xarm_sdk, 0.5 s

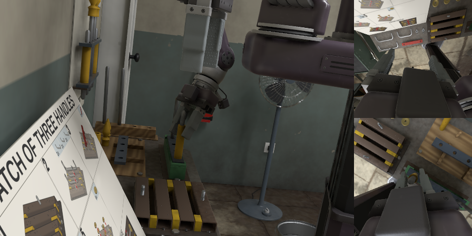R 284 2 115, 23 45 -86, 88 -47 -1, 35. L 165 409 336, 1 0 -100, 0 -100 0, 94. Camera 33 987 386, 25 -94 -23, -95 -29 13
right.set_servo_cartesian([284.0, 2.1, 114.5, -179.7, -30.3, 61.8])
right.set_gripper_position(314)
left.set_servo_cartesian([164.5, 409.3, 336.4, -179.8, -0.5, 0.0])
left.set_gripper_position(850)

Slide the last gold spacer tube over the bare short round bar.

right.set_servo_cartesian([285.3, 2.1, 179.2, -180.4, -29.9, 62.1])
left.set_servo_cartesian([164.5, 409.1, 336.4, -179.8, -0.5, 0.0])
